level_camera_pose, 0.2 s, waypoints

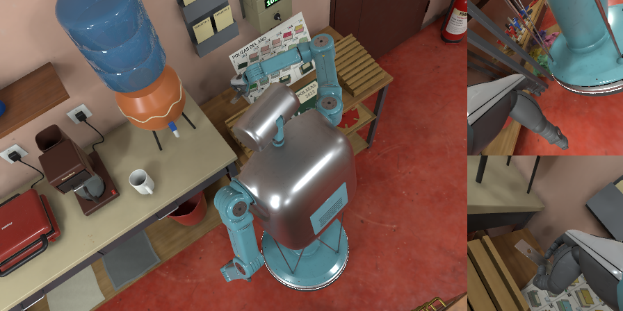R -213 1434 1115, 0 100 0, -79 -1 61, 10, tips 18 29 107, 18 63 108, 6 45 63. L -284 1921 432, -3 99 -14, -21 -14 -97, 96, tips 15 12 123, 21 -106 124, 4 -106 125. Base. Camera 2327, -15 87 48, 99 17 0
R447858529500600500421499561010t500500500i500500500m500500500 L429980358497599486479486403096t500500500i500500500m500500500 B500500500

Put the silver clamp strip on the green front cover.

R459858524500600500412501547000t501509496i502490495
